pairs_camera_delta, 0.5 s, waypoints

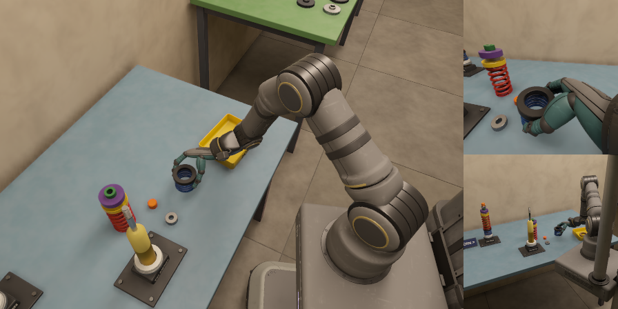R -130 66 918, -42 88 20, -83 -47 32, 51, tips 12 5 105, 20 69 105, 5 69 105. Base. Camera 852, 4 -60 -80

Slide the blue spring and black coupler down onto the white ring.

position x=+4 y=-79 z=-106 rotation rx=+0.0 ry=-4.0 rz=-4.7 grip=-14 thumb thumb_x=+3 thumb_y=+24 thumb_z=-3 index index_x=-1 index_y=-12 index_z=-2 middle middle_x=+0 middle_y=-12 middle_z=-2 | base forward=+0 left=+0 turn_left=+0.0
